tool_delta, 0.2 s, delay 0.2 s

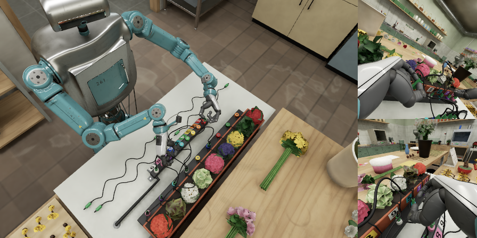R 32 940 336, 58 76 -28, -44 0 -90, 10, tips 18 29 106, 18 65 108, 6 43 74. L 170 921 518, -58 26 -77, -80 2 60, 1, tips 19 -34 106, 19 -57 107, 6 -45 63. Base. Camera 1945, 5 87 50, 100 -5 0

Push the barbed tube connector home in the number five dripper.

R459448489501500500501t500500500i500500500m500500500 L500500500500500500499t500485492i504516489m500500500 B500500500
